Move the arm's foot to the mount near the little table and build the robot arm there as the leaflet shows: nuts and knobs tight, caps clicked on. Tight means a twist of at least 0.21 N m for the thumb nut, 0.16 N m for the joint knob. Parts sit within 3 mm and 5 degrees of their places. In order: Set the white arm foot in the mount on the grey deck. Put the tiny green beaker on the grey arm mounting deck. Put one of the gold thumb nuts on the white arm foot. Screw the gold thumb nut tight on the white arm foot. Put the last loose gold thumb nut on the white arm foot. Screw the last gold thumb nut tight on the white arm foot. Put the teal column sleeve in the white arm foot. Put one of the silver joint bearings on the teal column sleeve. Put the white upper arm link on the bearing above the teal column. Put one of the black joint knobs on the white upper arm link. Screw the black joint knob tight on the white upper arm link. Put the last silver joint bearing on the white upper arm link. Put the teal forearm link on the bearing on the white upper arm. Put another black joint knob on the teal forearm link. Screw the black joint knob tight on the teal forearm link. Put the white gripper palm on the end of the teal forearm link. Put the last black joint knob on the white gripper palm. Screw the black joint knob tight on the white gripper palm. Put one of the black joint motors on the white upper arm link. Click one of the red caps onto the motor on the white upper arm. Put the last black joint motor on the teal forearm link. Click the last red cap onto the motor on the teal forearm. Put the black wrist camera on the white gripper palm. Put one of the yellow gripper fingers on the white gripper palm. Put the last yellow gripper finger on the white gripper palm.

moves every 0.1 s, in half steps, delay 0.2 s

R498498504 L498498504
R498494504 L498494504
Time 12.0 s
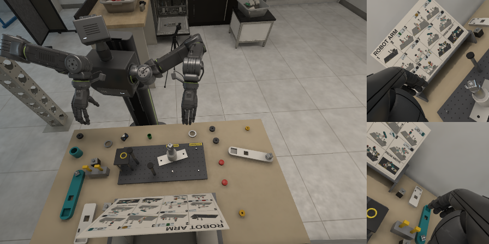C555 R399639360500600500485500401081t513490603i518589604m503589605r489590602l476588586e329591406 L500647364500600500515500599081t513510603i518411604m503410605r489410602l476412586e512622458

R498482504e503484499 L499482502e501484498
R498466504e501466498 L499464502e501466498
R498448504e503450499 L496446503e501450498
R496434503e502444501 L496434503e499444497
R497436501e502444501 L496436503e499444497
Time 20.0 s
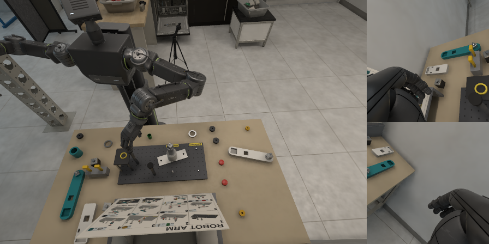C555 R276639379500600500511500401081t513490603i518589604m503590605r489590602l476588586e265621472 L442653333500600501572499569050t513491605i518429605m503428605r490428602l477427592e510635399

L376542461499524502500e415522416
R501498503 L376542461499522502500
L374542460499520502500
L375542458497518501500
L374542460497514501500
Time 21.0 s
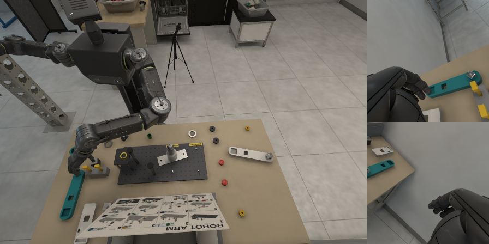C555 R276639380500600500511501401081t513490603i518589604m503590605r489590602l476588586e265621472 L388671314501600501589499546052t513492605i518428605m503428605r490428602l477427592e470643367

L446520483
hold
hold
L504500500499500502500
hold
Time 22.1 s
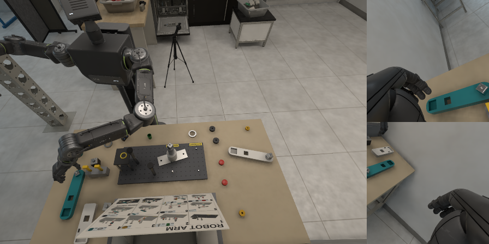C555 R275639380500600500511500401081t513490603i518589604m503590605r489590602l476588586e265621472 L374676309500600500590500543052t513492605i518428605m503428605r490428602l477427592e453645363

L505496503
hold
hold
hold
B498502504
B494508514
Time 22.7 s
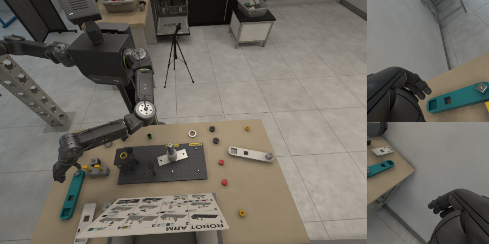C555 R276639380500600500511500401081t513490603i518589604m503590605r489590602l476588586e265621472 L374676310500600500590500543052t513492605i518428605m503428605r490428602l477427592e454645363

L505498503 B487516529
B480524544
B474531556
B470535564
B468537569
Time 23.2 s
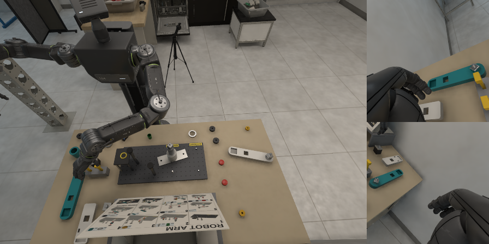C555 R293639373500600501521501402081t513490603i518589604m503590605r489590602l476588586e272621466 L399676314501600500585500553052t513492605i518428605m503428605r490428602l477427592e470645373

B468537570
B469536567
B472532560
B478527550
B484520537
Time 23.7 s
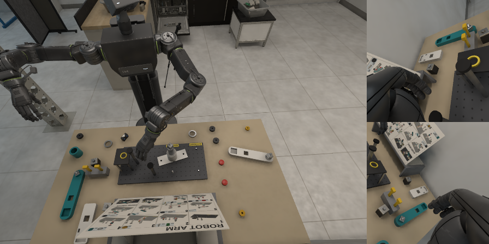C555 R341639366500600500545501411081t513490603i518589604m503590605r489590602l476588586e296621450 L459676335500600500569500572052t513492605i518428605m503428605r490428602l477427592e510645409

B491512521
hold
hold
hold
hold
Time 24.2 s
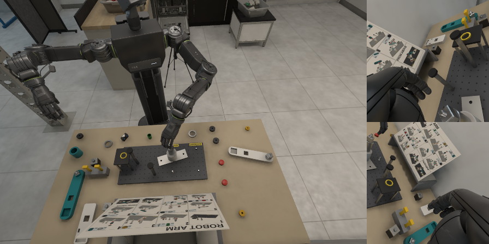C555 R359639366499600500553501415081t513490603i518589604m503590605r489590602l476588586e309621444 L479676347500600500562500579052t513492605i518428605m503428605r490428602l477427592e526645430

hold
hold
hold
hold
hold
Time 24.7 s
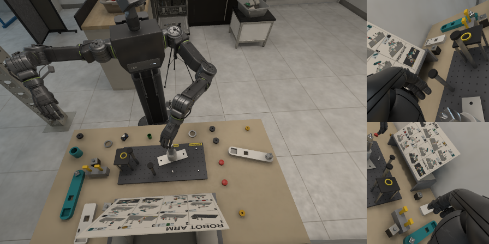C555 R359639366500600500553500415081t513490603i518589604m503590605r489590602l476588586e309621444 L478676347500600500562500579052t513492605i518428605m503428605r490428602l477427592e526645429

hold
hold
L505518503
L507540499500498500500
L505560498
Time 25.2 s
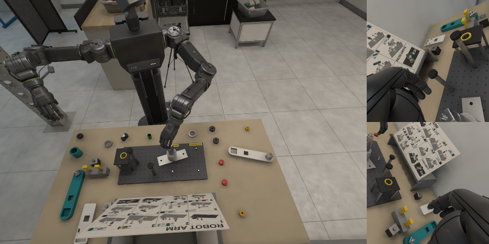C555 R358639366500600500553500415081t513490603i518589604m503590605r489590602l476588586e309621444 L478676347500600500562500578052t513492605i518428605m503428605r490428602l477427592e526645429

L503568499
L501570503
L501564503
L503556504
L503546504
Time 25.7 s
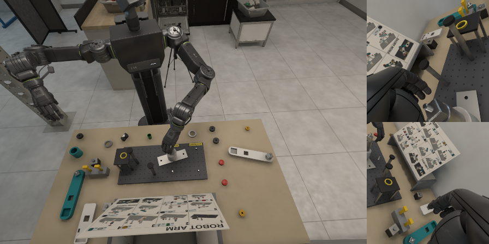C555 R358639366500600500553501415081t513490603i518589604m503590605r489590602l476588586e309621444 L479689346500600500561499579052t513492605i518428605m503428605r490428602l477427592e525650430

L501528503
hold
hold
L501500503
hold
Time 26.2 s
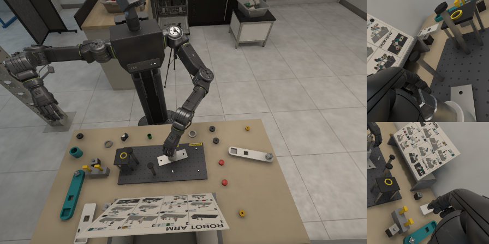C555 R358639366500600500553500415081t513490603i518589604m503590605r489590602l476588586e309621444 L479696346500600500561500579052t513492605i518428605m503428605r490428602l477427592e524655431

hold
Lt500495500i500506500m500506500r500506500l500505500
Lt500490500i500511500m500511500r500511500l500510500
Lt500489500i500512500m500512500r500512500l500510500
Lt500489500i500512500m500512500r500512500l500510499
Lt500490500i500505500m500505500r500505500l500509500
Lt500500499i500502500m500501500r500506500l500505500
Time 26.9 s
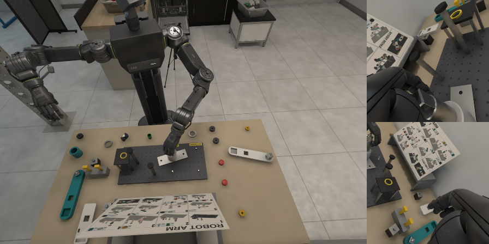C555 R358639366500600500553500415081t513490603i518589604m503590605r489590602l476588586e309621444 L479696346500600500561500579031t513483605i518439605m503439605r490439602l477437592e524655431

Lt501487496i500508498m500503498l500504500
Lt502473490i499515495m500508497
Lt504464485i499521493m500511496
hold
Li499522492m501512496r500501500l500501500
hold
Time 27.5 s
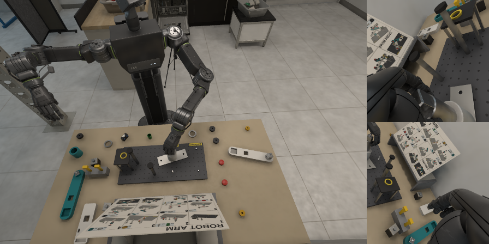C555 R358639366500600500553500415081t513490603i518589604m503590605r489590602l476588586e309621444 L479696346500600500561500579026t512480604i518441605m503441605r490447602l477445592e524655432

Lr500501500
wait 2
L501478503
L501460503500498500500
L502442501499490502500
L502436501499482502500
L502442501500470500500
L501456498500462500500e505478496
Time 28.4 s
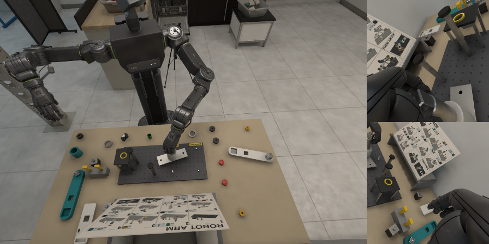C555 R358639366500600500553501415081t513490603i518589604m503590605r489590602l476588586e309621444 L479692346500600500560500580026t513480604i518441605m503441605r490448602l477446592e524653431

L500470496500456500500e499482493
L500478496498454499500e497488494
L500482496498454499500e493490492
L501484498500456500500e490494493
L502486496500456500500e487494491
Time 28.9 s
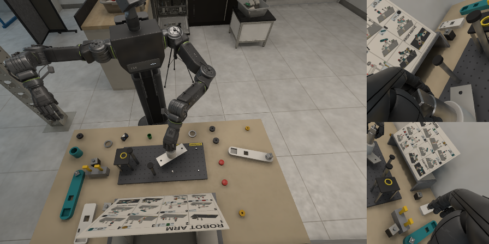C555 R358639366500600500553501415081t513490603i518589604m503590605r489590602l476588586e309621444 L479684345500600500536500593026t513480604i518441605m503441605r490448602l477446592e525649430

L502486496500454500500e483494489
L500488496498454499500e479492484
L500490496498454499500e481486485
L499492497500454500500e482476483
L501492498500454500500e481468481
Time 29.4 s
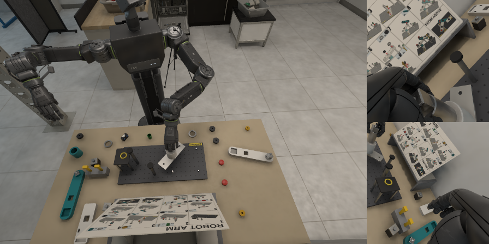C555 R358639366500600500553501415081t513490603i518589604m503590605r489590602l476588586e309621445 L479682343500600500504500600026t513480604i518441605m503441605r490448602l477446592e523648428

L502492496500456500500e477464479
L502494496500456500500e476464481
L502496496500454500500e472466481
L502498496498454499500e467468478
L500502496498454499500e460470477
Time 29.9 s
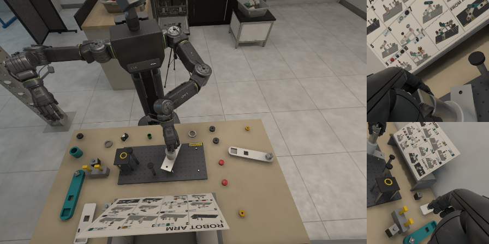C555 R358639366500600500553501415081t513490603i518589604m503590605r489590602l476588586e309621445 L479682342500600500471500596026t513480604i518441605m503441605r490448602l477446592e519642425

L502508496500456500500e461464479
L501518498500466500500e463468480
L502524501500478500500e472476485
L503520504e482488491
L503508504
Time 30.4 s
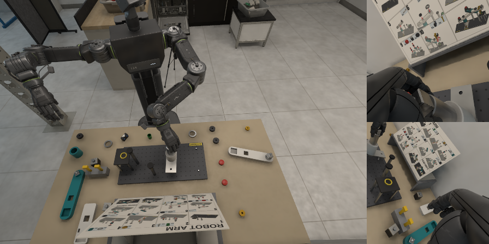C555 R358639366500600500553501415081t513490603i518589604m503590605r489590602l476588586e309621445 L479684340500600500442500582026t513480604i518441605m503441605r490448602l477446592e512636421

hold
hold
hold
hold
L500500504499502497500
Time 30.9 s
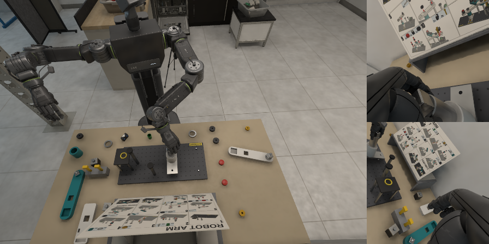C555 R358639366500600500553501415081t513490603i518589604m503590605r489590602l476588586e309621445 L479688340500600500438500579026t513480604i518441605m503441605r490448602l477446592e511634420

L501504507499504497500e496494495
L501504507499504497500
hold
L500494504
hold
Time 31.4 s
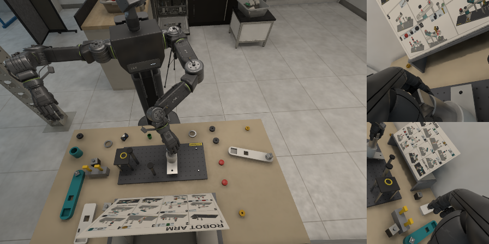C555 R358639366500600500553501415081t513490603i518589604m503590605r489590602l476588586e309622444 L479689341501600500440501580026t513480604i518441605m503442605r490448602l477446592e511634420

hold
hold
hold
hold
hold
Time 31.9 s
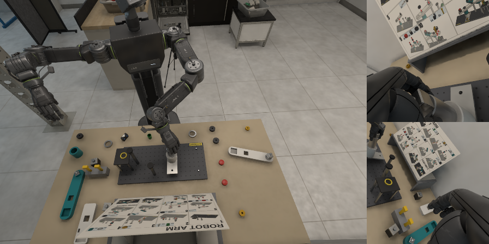C555 R358639366500600500553501415081t513490603i518589604m503590605r489590602l476588586e309622444 L479689341501600500440501580026t513480604i518441605m503442605r490448602l477446592e511633420

hold
L500500504e493496496
L500504504e491494495
L501508503e489492494
L503508504e491494495
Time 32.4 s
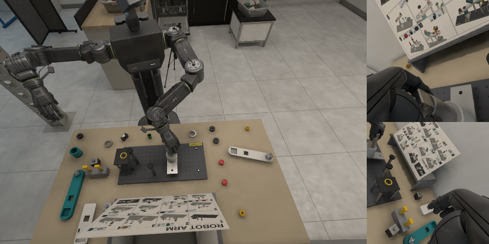C555 R358639366500600500553501415081t513490603i518589604m503590605r489590602l476588586e309622444 L479689341501600500440501580026t513480604i518441605m503441605r490448602l477446592e511633420

L503508504e493500496
L502508505m501513495e495504497
L502508505e495508497
L500508504e496508500
L501508503e494508499
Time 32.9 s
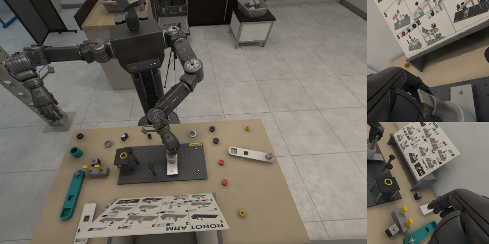C555 R358639366500600500553501415081t513490603i518589604m503590605r489590602l476588586e309621445 L479692341501600500440501580026t513480604i518441605m503442605r490448602l477446592e510632419

L501508503e494506499
L501508503e494506499
L501506503
hold
hold
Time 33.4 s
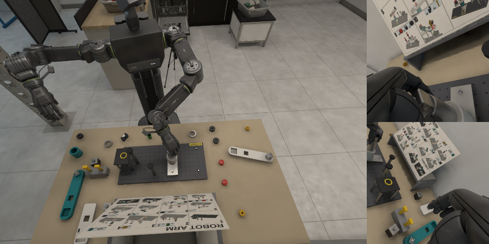C555 R358639366500600500553501415081t513490603i518589604m503590605r489590602l476588586e309621445 L479695341501600500440501580026t513480604i518441605m503442605r490448602l477446592e510634419

hold
L502494505
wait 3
Rr500499500
Ri501500500m501500500r500483501l501493503
Ri502500500r501456489l503469505
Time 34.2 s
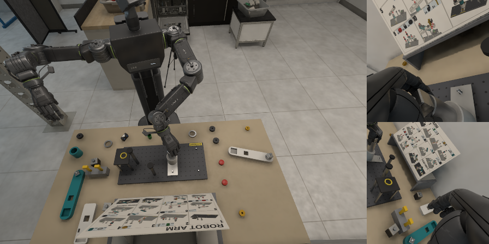C555 R358639366500600500553501415081t513490603i518589604m503590605r489590602l476588586e309621445 L479696341501600500440501580026t513480604i518441605m503442605r490448602l477446592e510635419

Rm502500500r502447464l506449489
Rr502463455l505454464
Rr501487466l505477461
hold
Rr500501497l500500494
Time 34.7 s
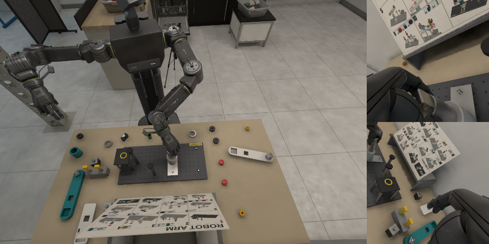C555 R358639366500600500553501415081t513490603i520589604m505590605r491533564l483532566e309621445 L479696341501600500440501580026t513480604i518441605m503442605r490448602l477446592e510635419

R504502505t500502501i500494501m500497500r500501498l500500497 L501498503t503474491i499517495m501510496
R523518508500498500500t500508501i500489501m500492500 L501496503t501491498i500506499m500504499
R546538511500494500500t500511501i500486501m500488500r500500499l500501498 Lt500501500i500499500m500499500r500499500l500499500
R569558514500492500500t500512500i500488500m500488500 L501494503t500501500i500499500m500499500r500498500l500498500
R585572518500490500500t500512500i500489500m500488500 L501490503t500501500i500498500m500498500r500497500l500497500
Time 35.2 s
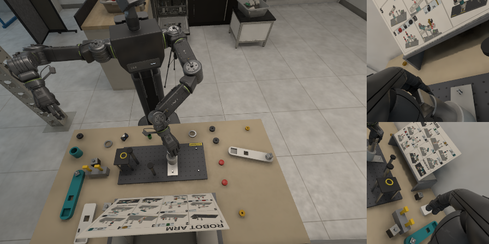C555 R360641366500600500554501416076t513494604i520580605m505584605r491534555l482532550e309621445 L479696341501600500440501580027t513481604i518440606m503441606r490448602l477446592e509635419

R595582521500488500500t500512500i500495500m500488500 L501474503t500502500i500498500m500498500r500497500l500497500
R600586521498486499500t500507500i500495500m500495500 L503458506t500506500i500495500m500495500r500493500l500493500e504468497
R602588520499486497500t500505500m500495500 L516440517500504500500t500510500i500490500m500490500r500486500l500487500e526442507
R602588520499488497500t500505500i500497500 L531430535500506500500t500510500r500488500l500487500e550428520
R603588523500488500500t501519497i500491499m500490498r500500498l500500498 L557430560500512500500t500506500r500489500l501492500e581430536
